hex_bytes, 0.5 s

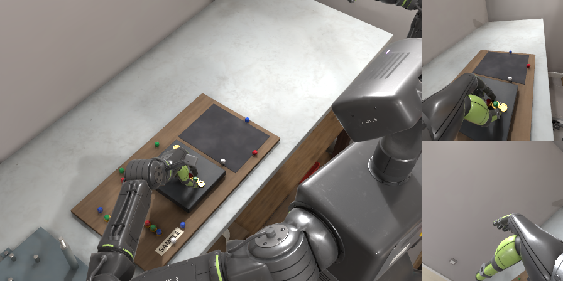R 261 605 913, -92 -6 -39, -39 -7 92, 96, tips 15 -12 123, 21 106 124, 4 106 125, -13 107 122, -28 104 102. L -45 1044 721, 45 89 1, 2 0 -100, 11, tips 15 -28 125, 15 -65 125, 7 -43 71, -10 -41 62, -22 -40 56. Camera 1093, 0 78 63, 100 0 0

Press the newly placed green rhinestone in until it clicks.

80080080080080080000080080080080080080080080080080080080080080080086380875F8025BF805FE88017BB80881385580780180780E80181282180980E82E
